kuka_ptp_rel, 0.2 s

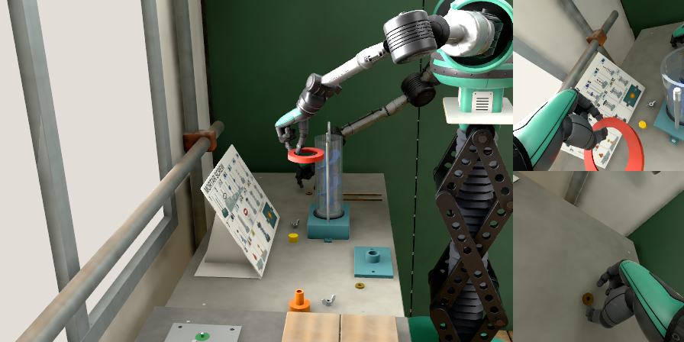R joints 23 24 -42 57 4 -38 55, 524 -260 32, 1 0 -100, 97 -25 1, 26, tips 15 18 124, 15 75 125, 6 43 74, -10 40 66, -21 39 59. L joints 105 61 -127 111 62 -32 40, 481 208 316, 1 0 -100, -90 43 -1, 4, tips 15 -34 124, 16 -60 125, 6 -45 63, -10 -43 56, -22 -42 50. Torso joints 442. Base. Camera 165 1783 795, 25 -91 -32, -97 -25 -5

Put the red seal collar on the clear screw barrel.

R: PTP_REL {A1 0.09, A2 -0.28, A3 -0.05, A4 -0.76, A5 -0.17, A6 0.53, A7 0.08}
L: PTP_REL {A1 -0.34, A2 -2.06, A3 7.41, A4 3.30, A5 2.28, A6 -7.69, A7 1.82}
L: GRIP(0.0)
SET_torso({t1 2.6})
